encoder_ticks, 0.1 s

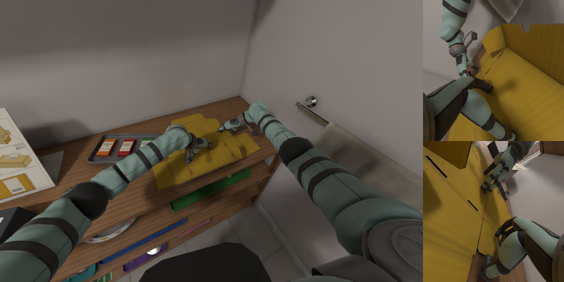R joints 60 27 -20 27 109 -76 -81, 649 -233 862, 31 9 -95, 15 98 14, 26, tips 12 12 90, 13 66 91, 5 37 62. L joints 60 13 -54 67 69 -61 1, 539 -80 872, 16 4 -99, -37 93 -2, 81, tips 13 10 102, 18 -89 104, 3 -90 105. Torso joints 292. Base. Head -13 43. Camera 111 -20 1420, 66 -17 -74, -23 -97 2
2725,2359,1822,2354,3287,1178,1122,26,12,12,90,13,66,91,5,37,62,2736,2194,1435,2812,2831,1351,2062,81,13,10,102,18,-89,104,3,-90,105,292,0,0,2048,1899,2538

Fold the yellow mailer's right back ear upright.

2727,2355,1823,2347,3287,1180,1120,26,16,13,91,13,66,91,5,37,63,2732,2189,1433,2798,2830,1360,2053,72,17,5,103,18,-89,104,4,-82,107,291,0,0,2048,1899,2538
